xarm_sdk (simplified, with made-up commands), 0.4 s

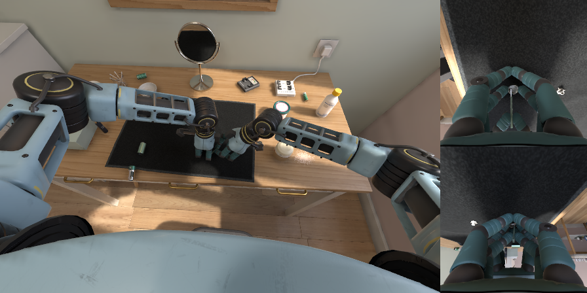R 429 31 41, 0 57 -82, -100 1 0, 0, tips 19 -7 131, 19 6 130, -19 8 131, -19 -8 131. L 432 95 20, 0 7 -100, 100 0 0, 0, tips 19 3 132, 19 -9 132, -19 -17 131, -19 16 131. Base. Head 6 60. Camera 120 7 618, 49 5 -87, 10 -100 0
right.set_servo_cartesian([429.4, 31.1, 41.1, 179.7, 34.5, -90.6])
right.set_gripper_position(0)
right.move_thumb(18.6, -7.3, 130.5)
right.move_index(18.6, 5.8, 130.2)
right.move_middle(-18.6, 7.7, 130.7)
right.move_ring(-18.6, -7.8, 130.8)
left.set_servo_cartesian([432.0, 95.2, 20.0, -179.8, -4.1, 90.1])
left.set_gripper_position(0)
left.move_thumb(18.6, 2.8, 131.6)
left.move_index(18.6, -8.6, 132.4)
left.move_middle(-18.6, -16.8, 130.8)
left.move_ring(-18.6, 15.9, 131.2)
base.move(0.0, 0.0, 0.0)
head.move(5.6, 60.2)

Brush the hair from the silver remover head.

right.set_servo_cartesian([428.6, 33.4, 35.0, 180.2, 34.5, -90.3])
right.move_thumb(18.6, -5.3, 129.8)
right.move_index(18.6, 2.6, 128.8)
right.move_middle(-18.6, 3.1, 129.4)
right.move_ring(-18.6, -3.1, 129.4)
left.set_servo_cartesian([431.9, 95.2, 20.1, -179.8, -4.1, 90.1])
left.move_thumb(18.6, -3.8, 128.5)
left.move_index(18.6, 2.3, 128.1)
left.move_middle(-18.6, -10.0, 128.8)
left.move_ring(-18.6, 9.0, 129.2)
